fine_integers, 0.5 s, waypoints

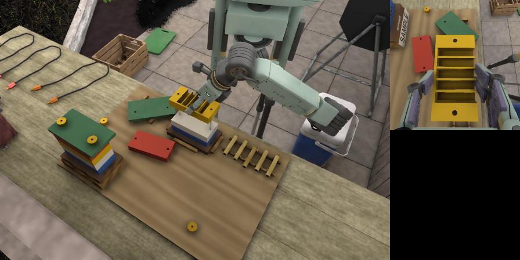R 493 -143 189, -16 -48 -86, -94 34 -1, 74. Base. Camera 1076 -22 824, -59 -13 -80, -21 98 0
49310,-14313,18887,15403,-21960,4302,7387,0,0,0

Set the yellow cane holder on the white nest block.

49310,-14313,16687,15546,-21910,4238,6445,24,20,-2
